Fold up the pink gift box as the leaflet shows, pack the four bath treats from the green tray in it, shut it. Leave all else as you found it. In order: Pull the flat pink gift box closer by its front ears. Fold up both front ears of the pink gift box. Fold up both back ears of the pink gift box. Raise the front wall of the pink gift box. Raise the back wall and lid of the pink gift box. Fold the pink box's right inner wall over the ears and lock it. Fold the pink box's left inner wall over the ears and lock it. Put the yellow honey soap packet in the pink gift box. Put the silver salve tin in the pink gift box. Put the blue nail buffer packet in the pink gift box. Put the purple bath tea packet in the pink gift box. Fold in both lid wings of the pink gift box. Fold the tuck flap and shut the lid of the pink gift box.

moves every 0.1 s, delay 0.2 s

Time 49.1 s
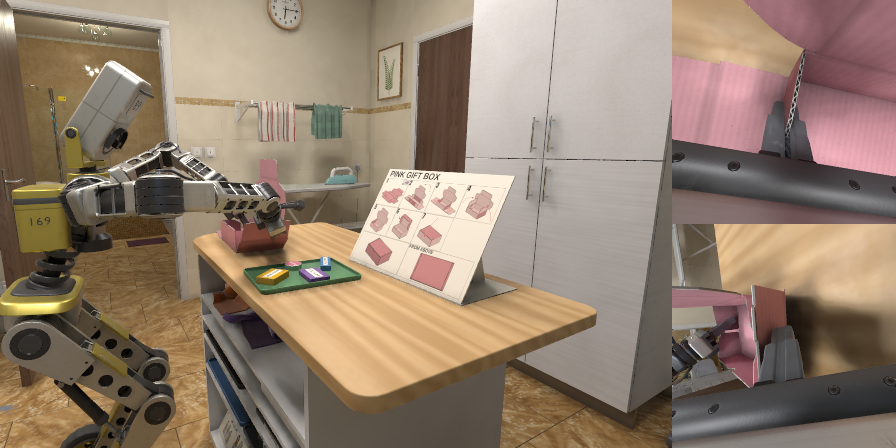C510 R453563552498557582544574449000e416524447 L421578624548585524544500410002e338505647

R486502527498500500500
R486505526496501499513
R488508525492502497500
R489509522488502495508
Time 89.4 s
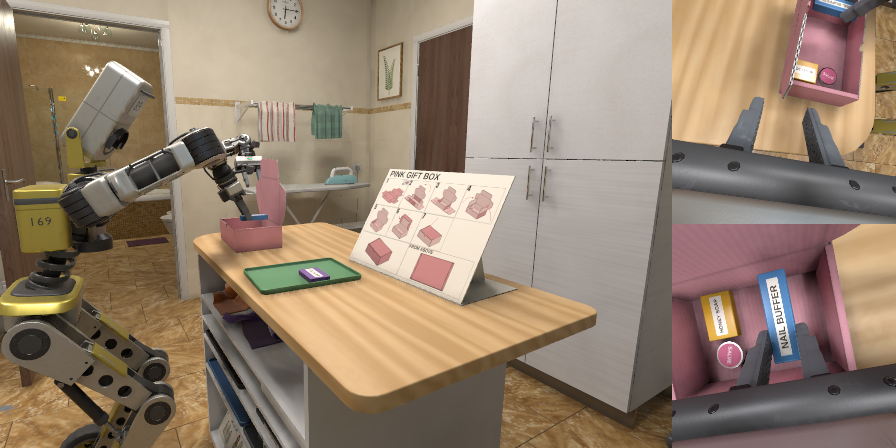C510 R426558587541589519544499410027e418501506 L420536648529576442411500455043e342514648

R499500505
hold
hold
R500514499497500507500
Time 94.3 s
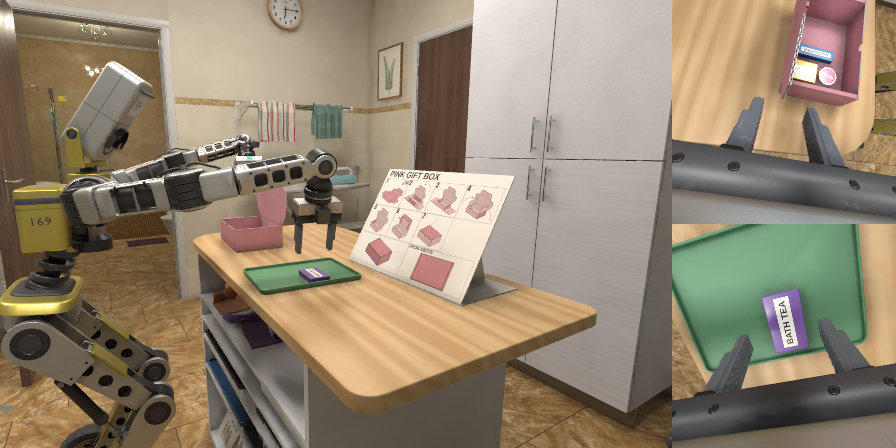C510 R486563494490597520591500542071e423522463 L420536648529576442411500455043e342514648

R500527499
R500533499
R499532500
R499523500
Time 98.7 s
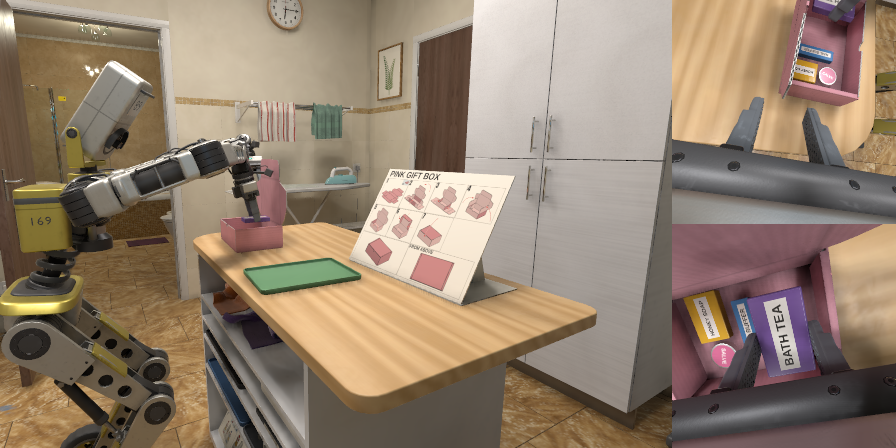C510 R432559584520597510544500410051e421508506 L420536648529576442411500455043e342514648

R500500500
R500502500
R500514500
R501527500
R501533500
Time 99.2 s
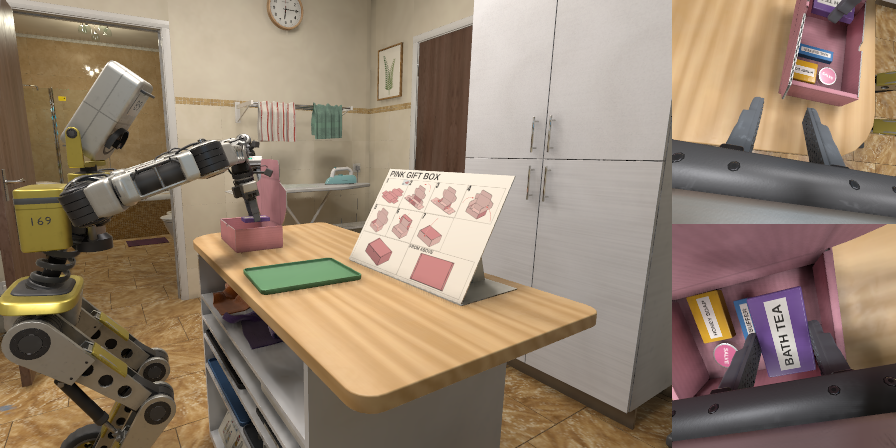C510 R432560584520597510545500410051e421508506 L420536648529576442411500455043e342514648

R500532500
R500528499
R501522499
R500516500
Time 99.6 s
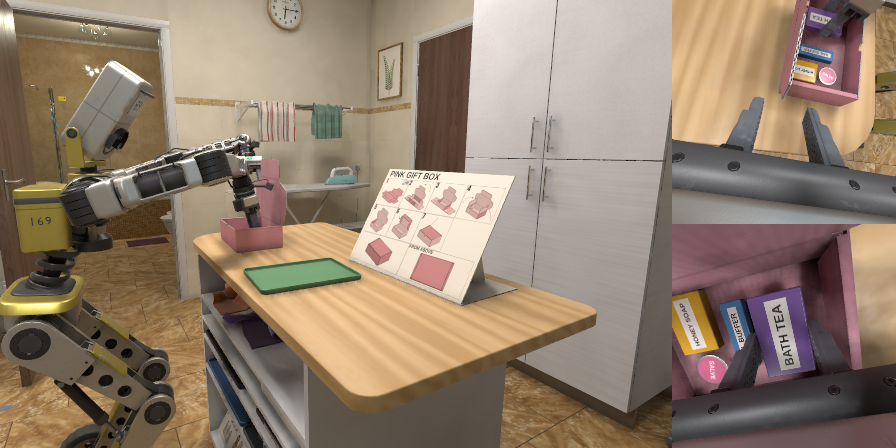C510 R432572584520597510545500411051e422513507 L420536648529576442411500455043e342514648

R500511500
R500506500
R500502500500500500510
R500500500500500500508
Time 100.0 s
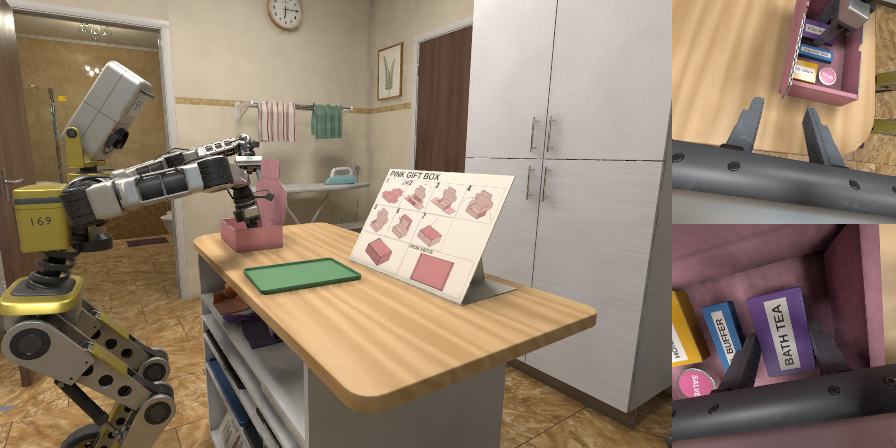C510 R433580584520597510545500411051e423517507 L420536648529576442411500455043e342514648

hold
hold
hold
hold
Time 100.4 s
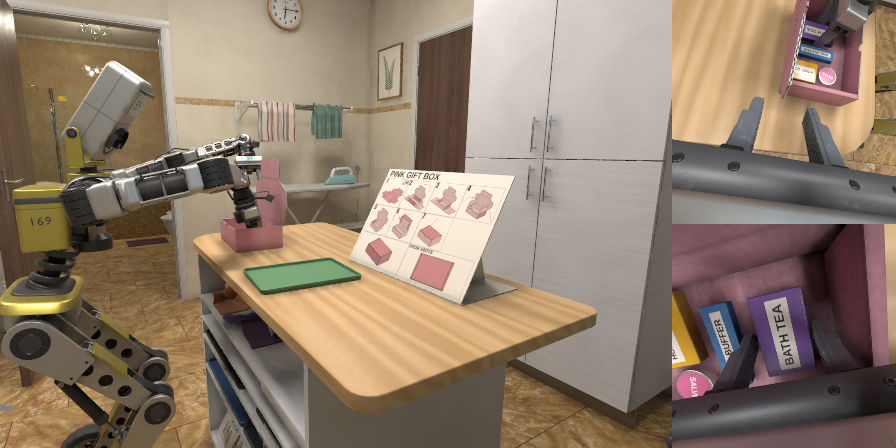C510 R433580584520597510545500411059e423517507 L420536648529576442411500455043e342514648

R500489500
R500477500
R498463499
R498455496500498500494
R505457482502492501500
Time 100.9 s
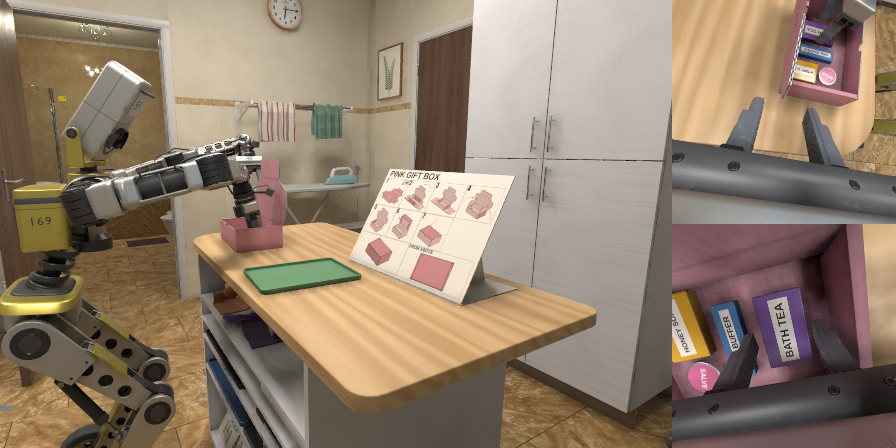C510 R432574584520597510545500411059e423515507 L420536648529576442411500455043e342514648

R513465467504486501494
R520473458506480501500
R523478458507475501500
R525484459508472501500
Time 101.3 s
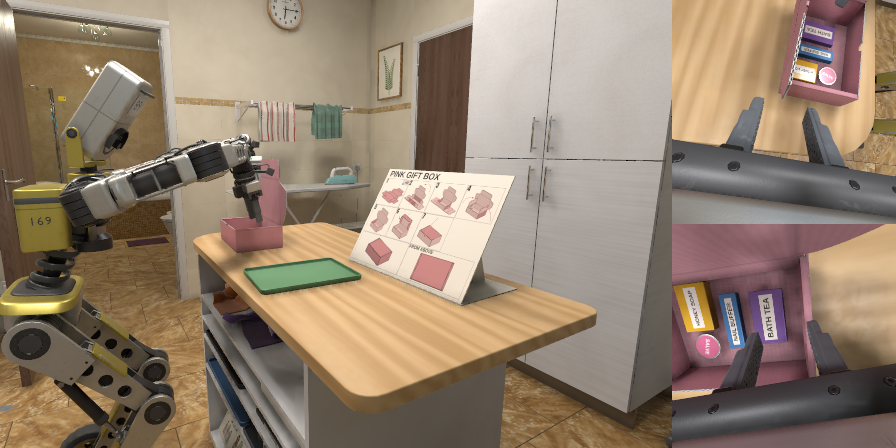C510 R436557574517597517557504418048e423509496 L420536648529576442411500455043e342514648

R525488460508470501497
R524489468509469500500
R524488479510469498500e497510478
R522487493511469496500e500508494
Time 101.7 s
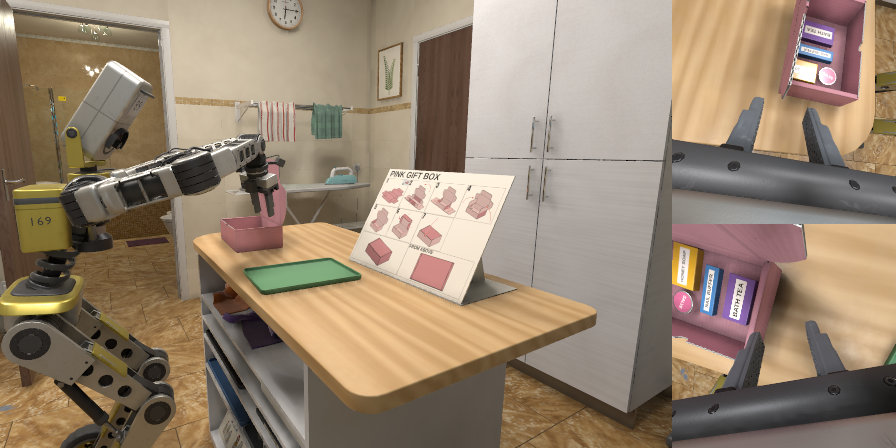C510 R446550557505594534586513450045e424514473 L420536648529576442411500455043e342514648

R520485505512469495500
R519485511512470495500
R519485513513470495500
R518485513513470494500
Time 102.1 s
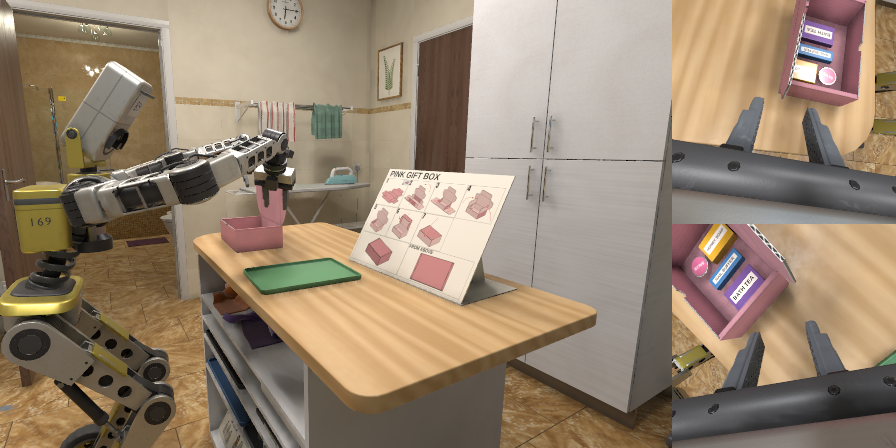C510 R456544555491587549599513495045e424519469 L420536648529576442411500455043e342514648

R517486512512472494500
R513489508509479496500
R508494505506488498500
R504497502503495499500
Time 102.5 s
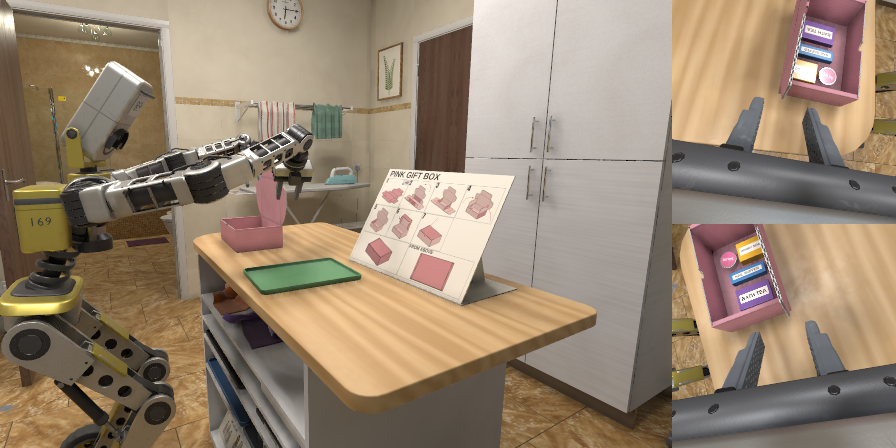C510 R463537560474578556592503538045e426520482 L420536648529576442411500455043e342514648

hold
hold
hold
R496509508498500498493 L504509492503500501496
R491517516496500497487 L509517483505500502489
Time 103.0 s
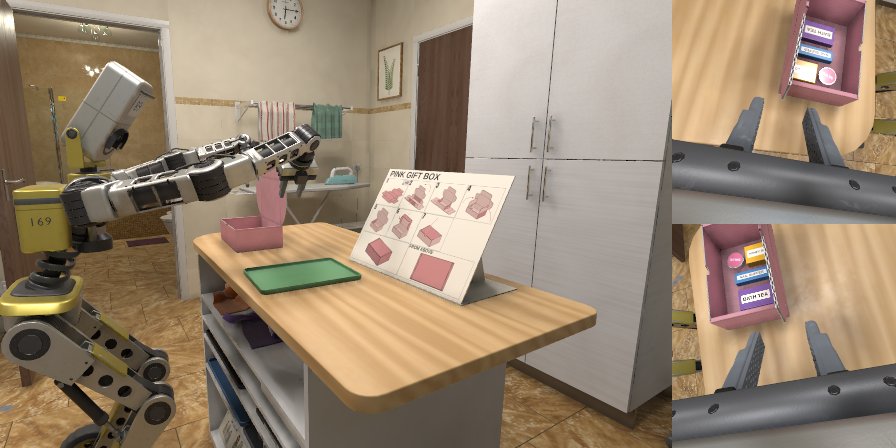C510 R464536561471577557589500545045e426519488 L420536648529576442411500455043e342514648

R489521520495500496500 L510521480506500502500
R490520518495500496500 L510519481506500502500
R492514514496500497500 L507514485504500501500
R496509508 L504509490502501501500
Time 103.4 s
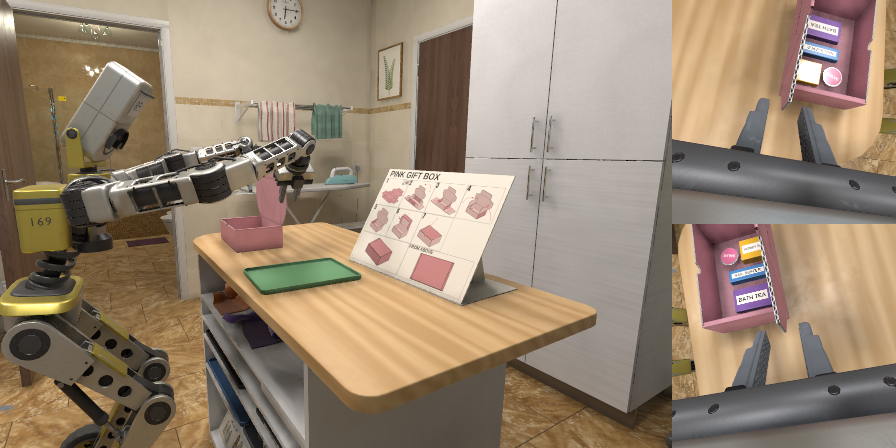C510 R461542566474580554589499545032e427521489 L423542643528580447411501455032e341515649

R498504504 L501504497
R499501501500500500497 L501501499501500500497
L500500500500500500497
R500499500500500500491 L500499500500500500489e499495499
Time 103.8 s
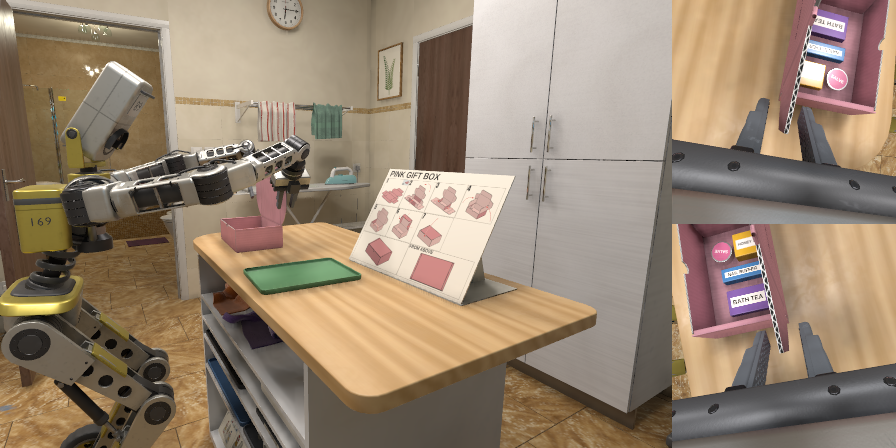C510 R459547570476583551589498545032e427522490 L425547638526583450410501456032e342516649

L500500500e499496500
hold
hold
hold
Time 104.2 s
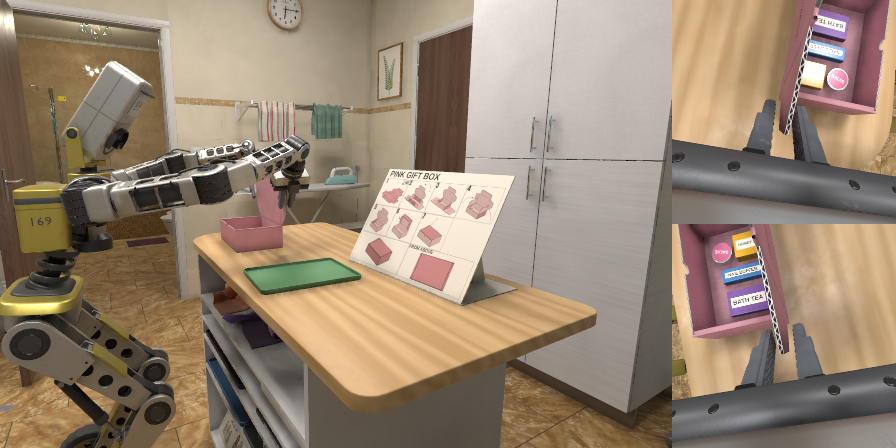C510 R459546570476583551589498545020e427522491 L425546638526583451410502455020e342515648

R500500499500500500480 L500500500500500500480
hold
hold
hold
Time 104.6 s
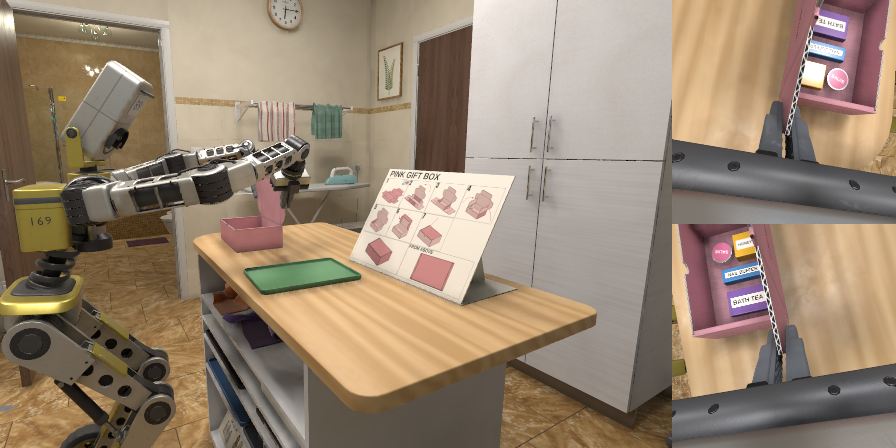C510 R459546570476583551589498545003e427522490 L425547638526583451410502455003e342515649

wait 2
R499500499500505500504 L498500499500495500504
R497500498500510500500 L497500499500489500500
R495500498500514500500 L495500497500485500500
R494500498500517500500 L494500497500483500500
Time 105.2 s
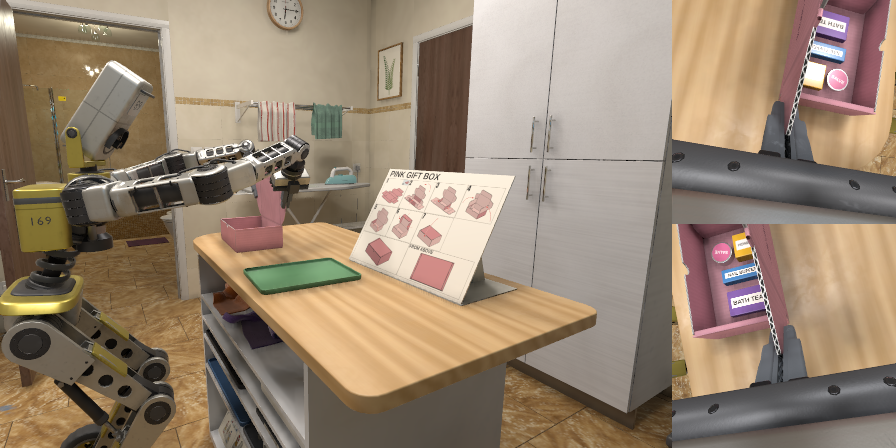C510 R459546570477583551591499542002e427522489 L425547638527583451412501453002e341515649

R493500498500519500500 L494500495500482500500
R492500498500520500500 L494500495499481500500
R492500499500520500500 L495500494499480500500
R492500500500520500500 L495500494500480500500
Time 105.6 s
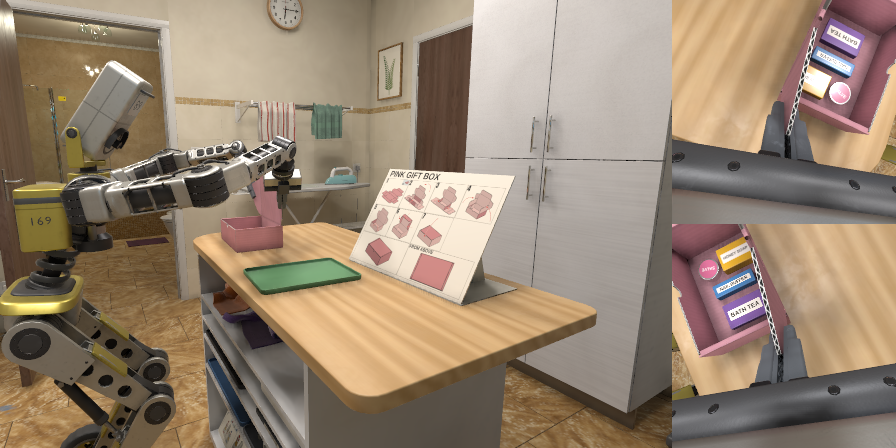C510 R456546569490583556598498520002e427522479 L423547637539583459426502433002e330514654

R492500501500520500500e496491488 L495500493500480499500
R491501501501520499500e496489490 L495500493500480498500
R491501501501520499500 L495500492500481498500
R491501501501519499500 L496501492500481498500e489488498
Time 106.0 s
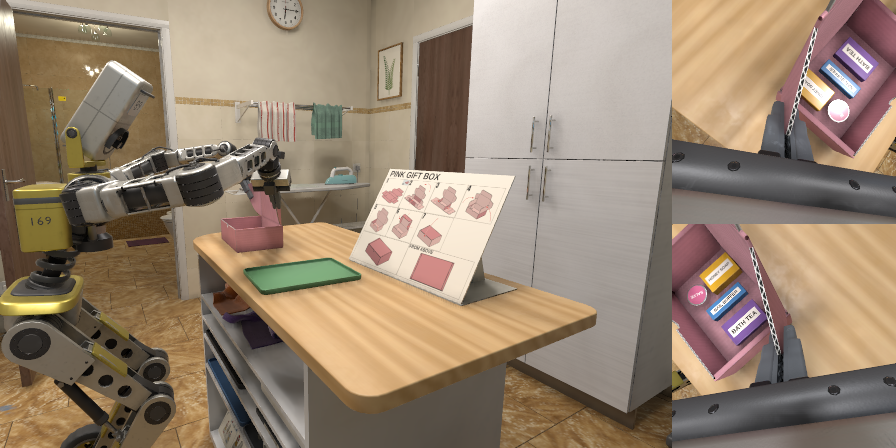C510 R453547569508582557599498490002e425520472 L420547634550582473449502414002e322512656

R491501501502519498500 L497501491500481497500
R491502502502519497500 L496501491501481496500
R491502503503519497500 L496502492500481496500
R491503503503518497500 L497502492500482495500
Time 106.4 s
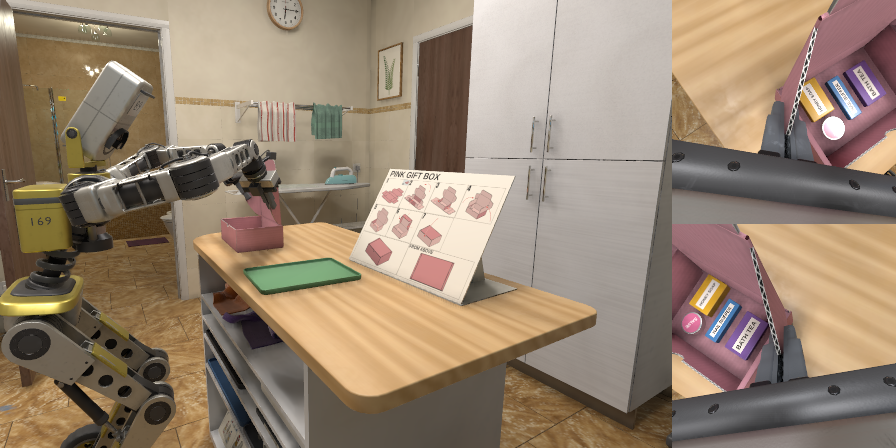C510 R449547569526580554592496462002e424516470 L419547631559580489476504403002e317508656

R492503503504518497500 L498503491500482494500
R492503503505518496500 L497503491500482493500
R491504503506517495500 L497504491501483492500
R491505503506517494500 L497505491501483491500
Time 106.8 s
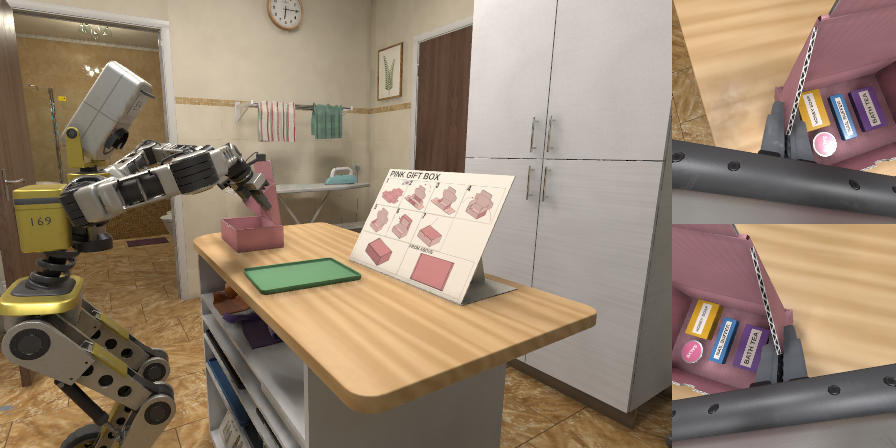C510 R445548571545575549578494438002e424513472 L417548627566575507504506400002e316504654

R492506503507516493500 L497507492501484490500
R492507503508515493500e502498518 L497508492501485489500
R492507502509513492500 L497508492501487488500
R492508501509512490500 L497509493502488487500
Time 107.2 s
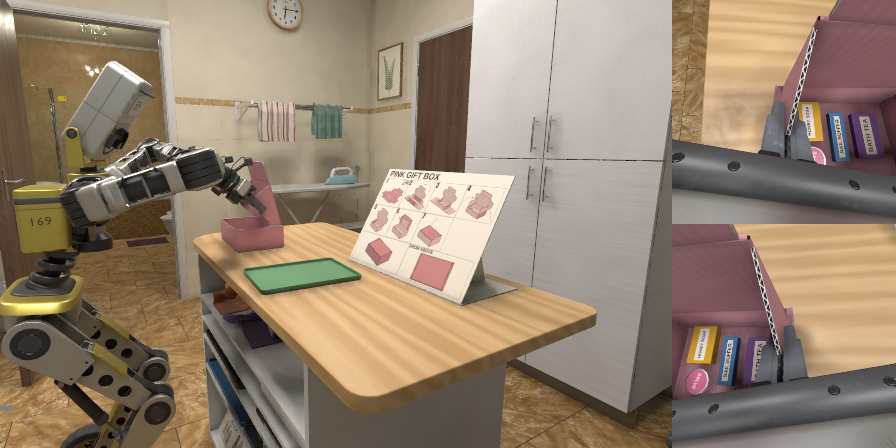C510 R442550572563565542559495420002e424513479 L416550623571565525529505405002e320502653

R493509501509509489500 L497510494503491486500e519506497
R495510500509506488500 L496511496504494485500e518509497
R496509500507503490500 L496510497504497488500
R497507499504501492500 L497507498503499491500
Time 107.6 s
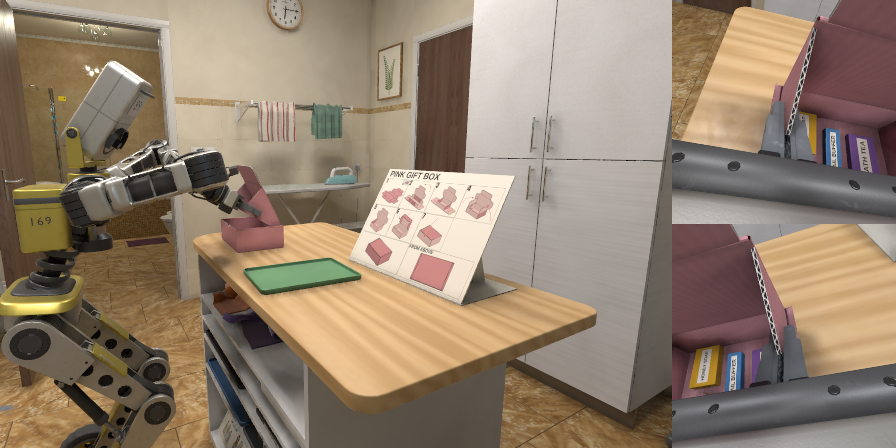C510 R438553573578549539544500410002e425514487 L415553620578549540546500411002e328504651

R498503499502500496500 L499504499
L500502500500500499500
hold
hold
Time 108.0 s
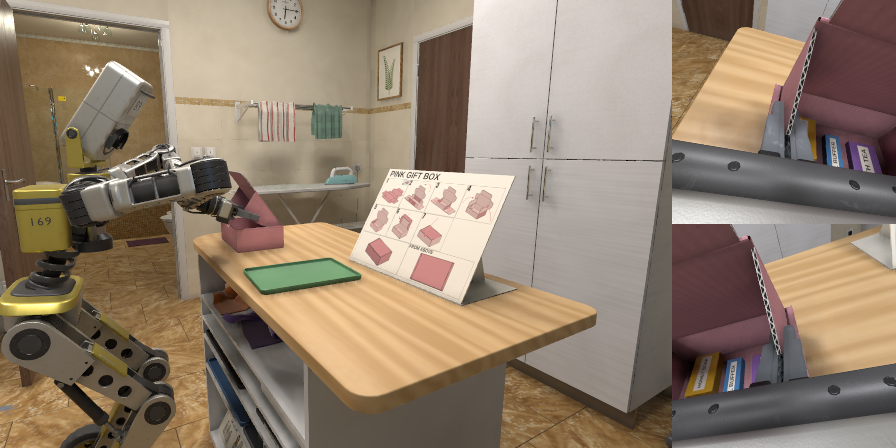C510 R437556572584536540542503409002e426518490 L413556619582536544548498412002e332507651

R500500501499500501520
R499500500498500502500
R490502495496499506500
R481503490495499511500
R476503489494500514500e498491497
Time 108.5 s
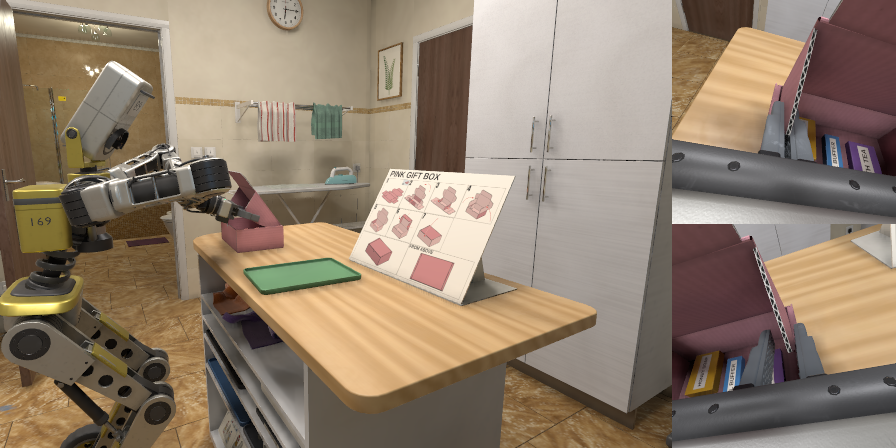C510 R436556572583538540542502409022e426518490 L413556619582536544548498412002e332507651

R478502488493500514500
R489500482493500513500
R503498474494500512504
R514493467495500512500
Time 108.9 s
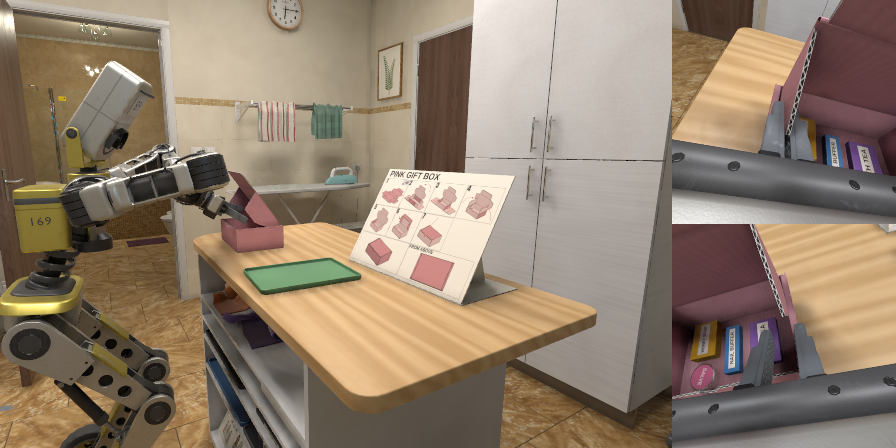C510 R427557567574557536543502410022e425515488 L413556619583536544548498412002e332507651

R520488465494498512508
R521481480492487509500
R518475499491474506508
R516472508491469505500
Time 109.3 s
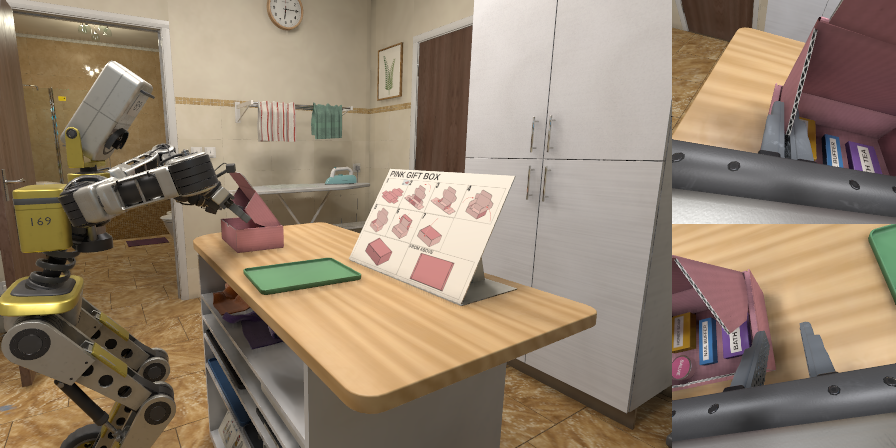C510 R433553553561572532545501411034e423515470 L413556619582535544548498412002e332507651

R515473509491468504508e496495492
R515473508491467504500
R515472507491467504508
R514473506491467505500
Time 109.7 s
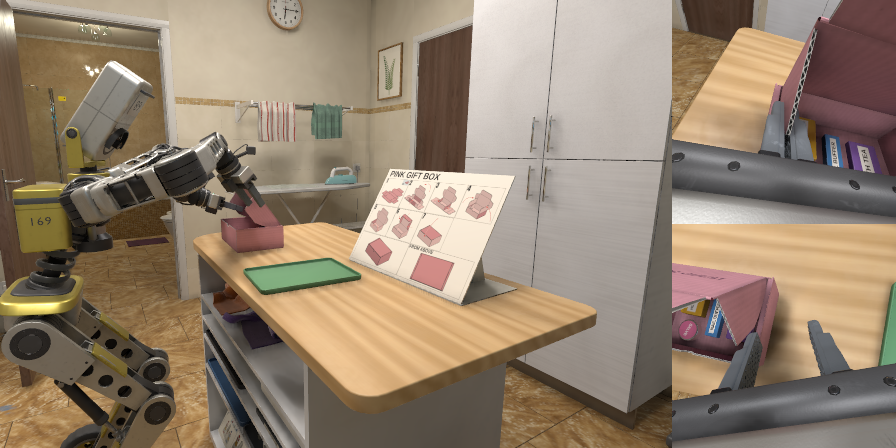C510 R440541556538581545580496440050e420514461 L413556619582535544548498412002e332507651

R513474508491467504504
R506477517492467503500
R498481528492467502500
R490485540492467500500
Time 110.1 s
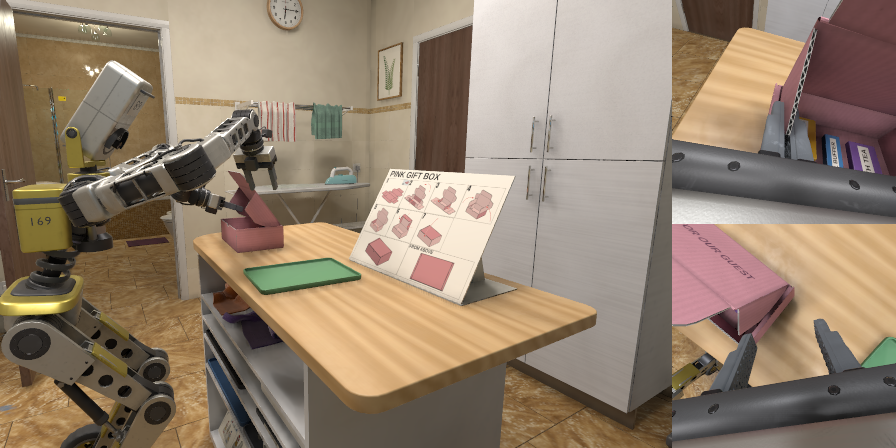C510 R446530559509589545599497485062e422511469 L413556619582535544548498412002e332507651

R484488548493468499500
R479492552495474499500
R477494552496481500500
R475497552498490500500
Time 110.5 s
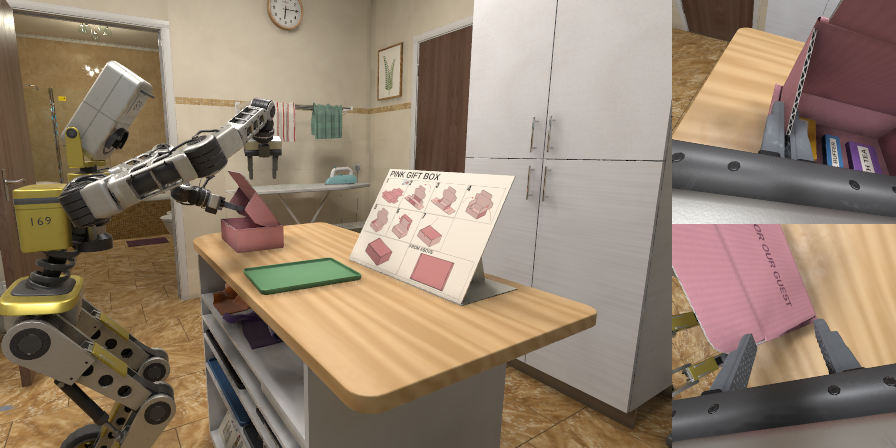C510 R440523577489593534594499533062e422505495 L413556619582535544548498412002e332507651

R474500550500497499500
R481502536
R489501522
R496500510
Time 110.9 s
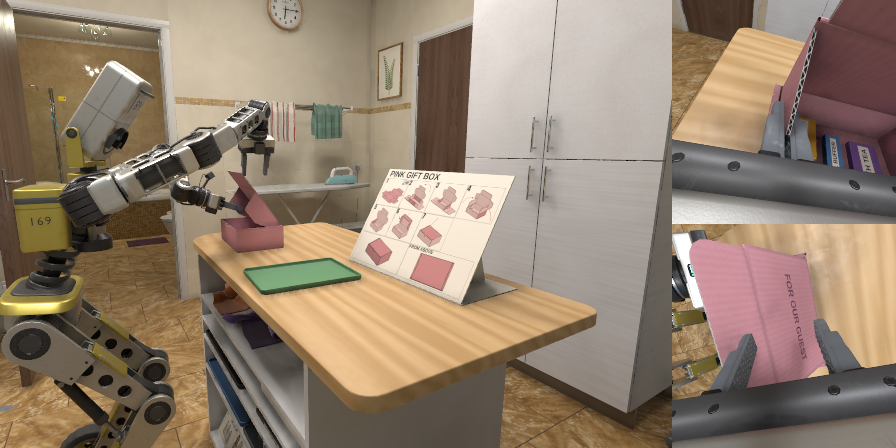C510 R429523598484594530589500545062e412502521 L413556619583535544548498412002e332507651

hold
hold
hold
R495505497
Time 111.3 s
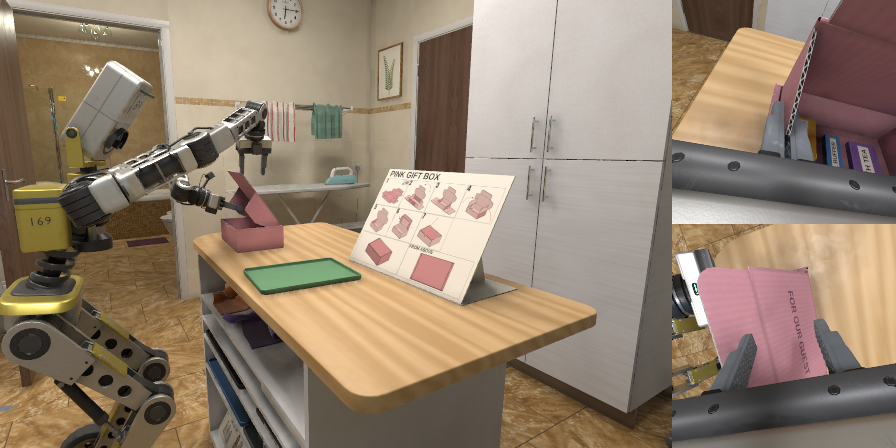C510 R427523602485594530589500545062e408502526 L413556619583535544548498412002e332507651

R489510494
R487513492
R486516492
R488519493
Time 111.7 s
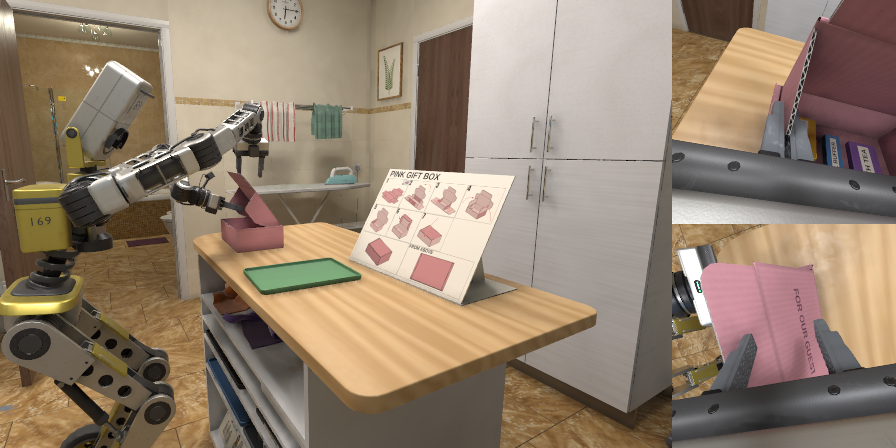C510 R425525601485594531589499545062e411503522 L413556619583535544548498412002e332507651

R491522495498499502500 L501499501
R495526497494499510500
R498529499491499516500
R501524501496499505500
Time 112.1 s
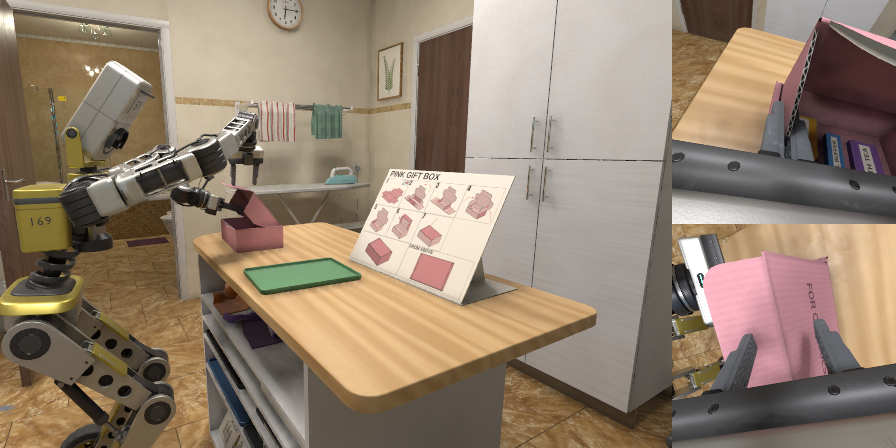C510 R420532598483594530590502544062e417506516 L413557619583535544547498412003e333508651

R503517502504499490489
R504510501509500482500e510495474
R507511502509501481482e509496476
R505506502506500487500e505498486
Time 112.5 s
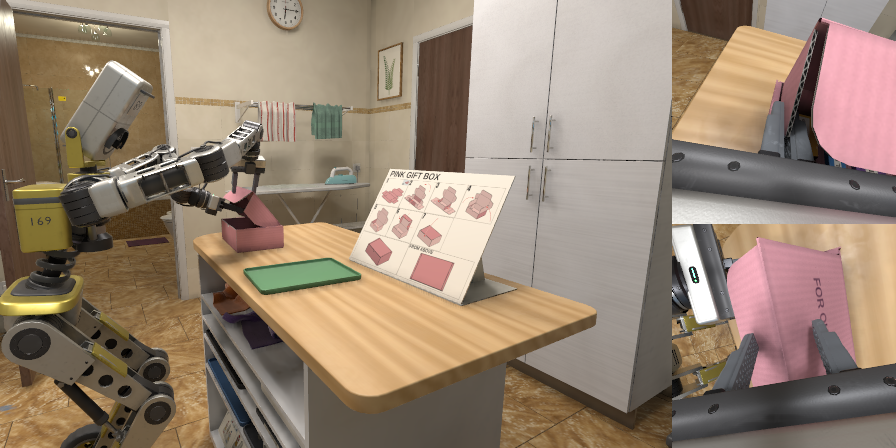C510 R420539599481594529589504545051e418511517 L413557620582536544548498412003e332508651

R503504501502500495497
hold
hold
L500498499500501499519
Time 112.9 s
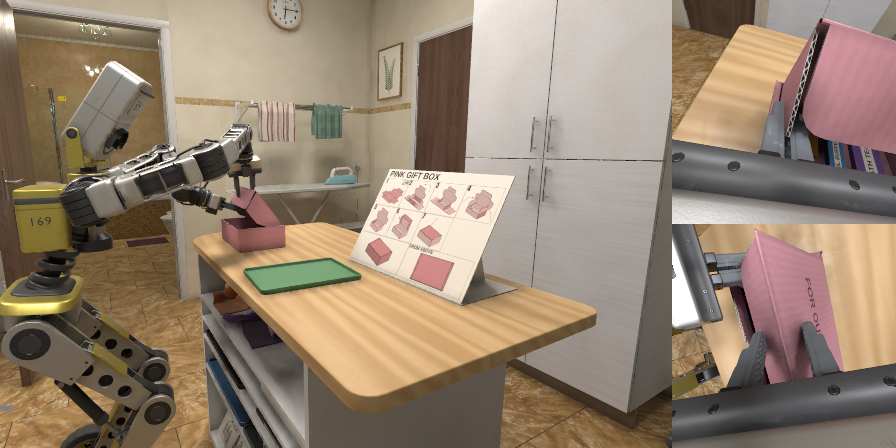C510 R422540599494593536589488545039e420509510 L414557620582537544548498412002e333507651

L498498498499501501500
L489500494497501505500
L480504490495501510500
L477504488493501513500e488489500
L477503490492500514500e486488500
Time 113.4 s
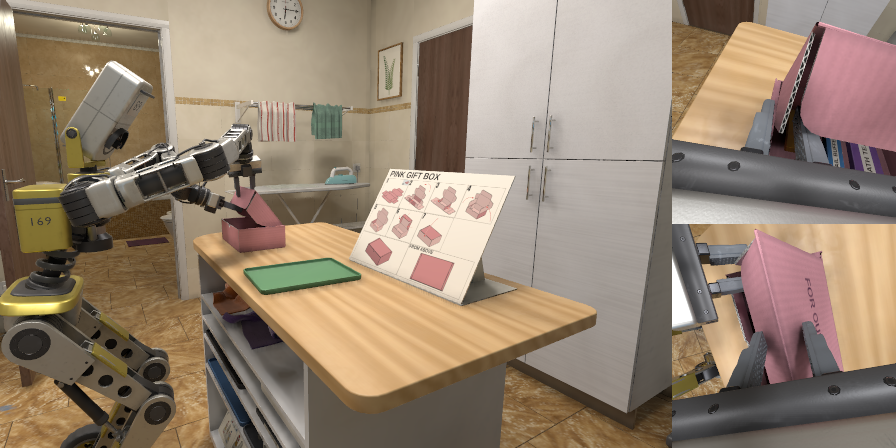C510 R422540599495593536589488545039e420509510 L412556618581540543548498412021e331506651

L479500502493500513500e475495505
R501503501500500499500 L481498518494500512504e462503511
R499506500501500496500 L482493532494500511500e452509513
R497509498503500493500 L483489539493500512511e449513512
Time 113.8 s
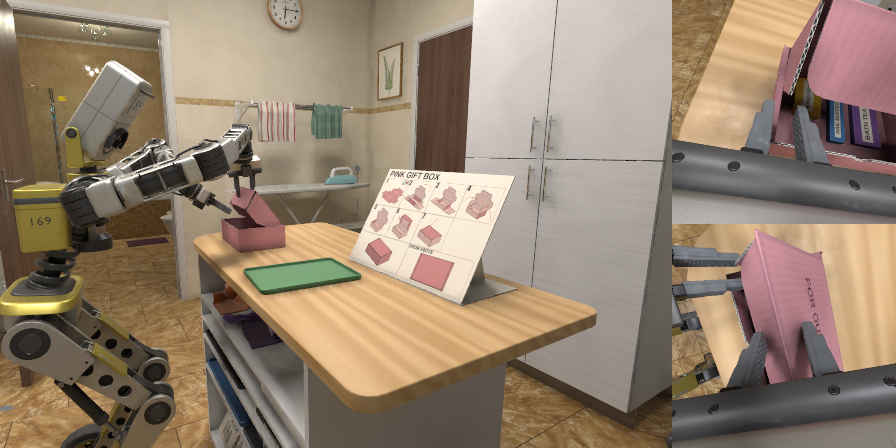C510 R422540599495593536589488545039e420509510 L402557615571559537547499412021e324503652

R494512496505500489500 L487482540491502512500e454514508
R493515496506500486500 L492476539488504512510e467511503
R492517496507500485500 L494473537487505512500
R492519495508500484500 L494474534488505511503
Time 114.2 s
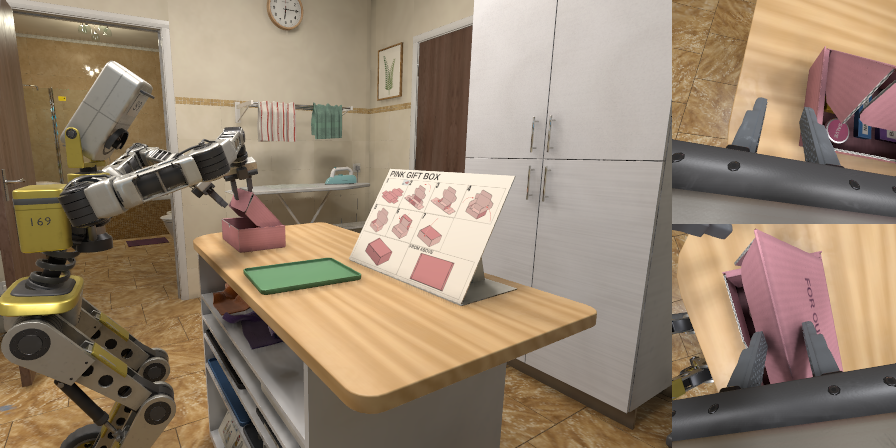C510 R420543598504591540587477544039e421509506 L395552631560574529547497412037e303508657

R492520496508500483500 L495480525491504508500
R493519496508500484500 L497488515495502505500
R495516497507500487500 L499495507498501503500
R496514498505500489500
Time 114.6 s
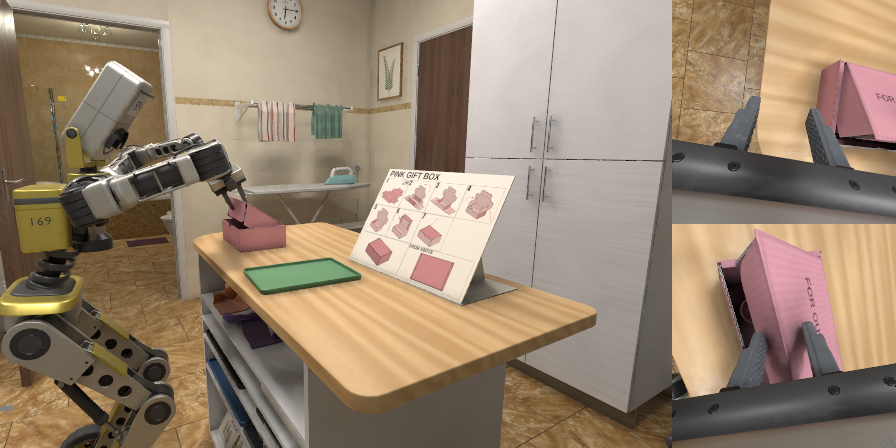C510 R416550596525582551578452539039e423509499 L392541645550586511542488410050e297510657

R497511499503500492500 L500501500500500500500
R498508499502499494500
hold
hold
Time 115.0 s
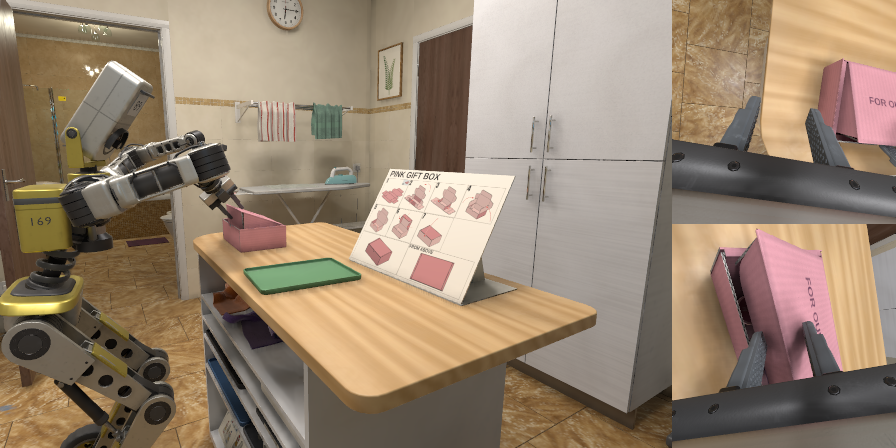C510 R414556595539572557569436534040e423510498 L392540646548587509541487410050e297510657

R500501500500500500500
hold
hold
R498501499494500512500
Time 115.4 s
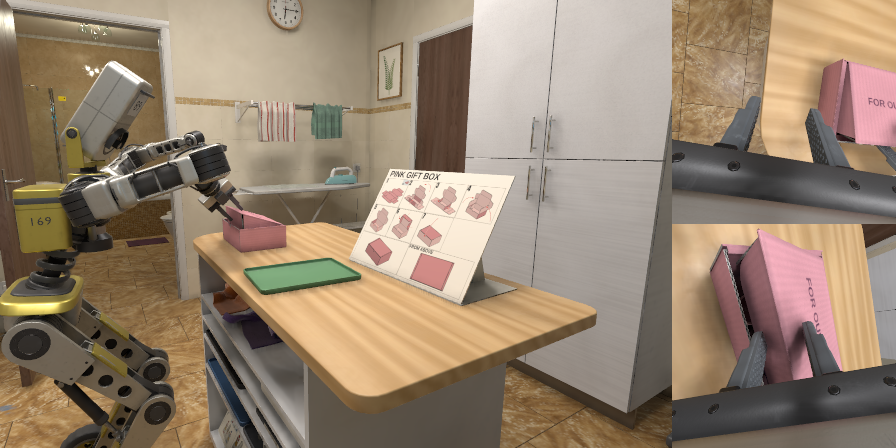C510 R414556595540570558567434534039e423510498 L392540646548587509541487410050e297510657

R495501497488500523511
R493501497488500525500
R491502497490500521512
R491504496491500518500
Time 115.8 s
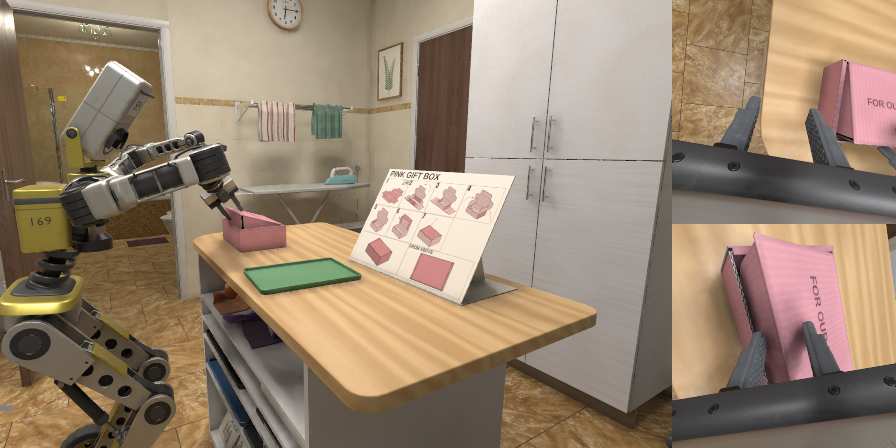C510 R413557594528581552576448539048e423510498 L392540646548587509541487410050e297510657

R493505496492500515508
R495509497494500512500
R496511498495500509500
R497513499496500507500
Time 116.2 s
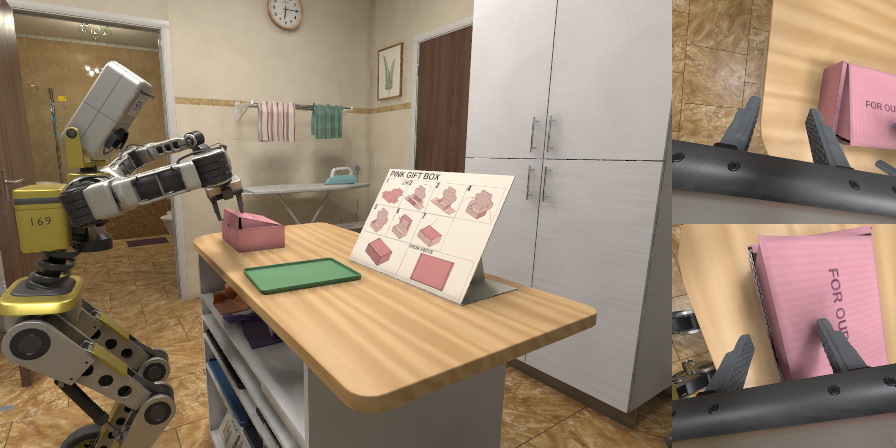C510 R409558593504591540587477544069e424513501 L392540646548587509541487410050e297510657

R498513499497500505500
R499510500
R499508500
hold
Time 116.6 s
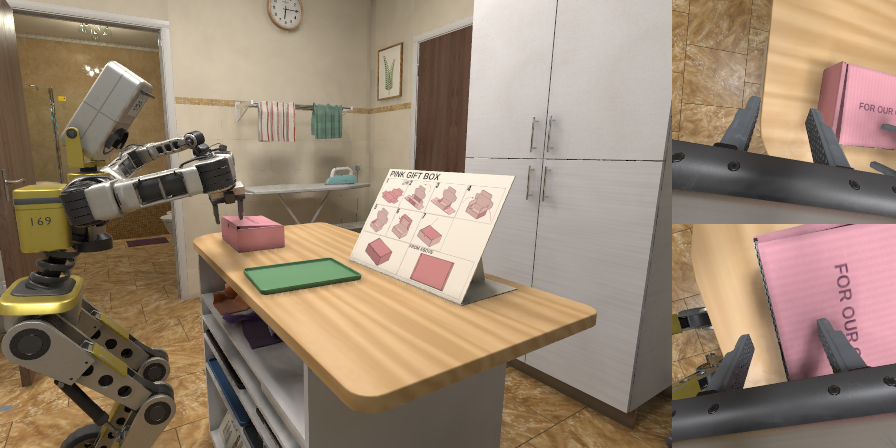C510 R408562592494593535589488545069e424517502 L392540646548587509541487410050e297510657

R500502500500500501500
R500501500
hold
hold
